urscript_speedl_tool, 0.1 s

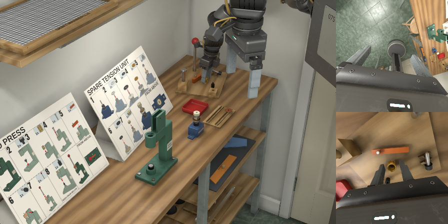R 177 1154 2086, -12 99 7, 52 0 86, 40. L 167 572 1024, 0 100 0, -29 0 96, 110. Camera 1189, 0 54 84, 100 0 0

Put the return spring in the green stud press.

speedl(in_tool([0.001, 0.000, 0.004, -0.03, 0.02, -0.01]), a=5) # right
rq_move(161) # right
speedl(in_tool([0.000, 0.000, 0.000, 0.00, 0.00, 0.00]), a=5) # left
rq_move(0) # left
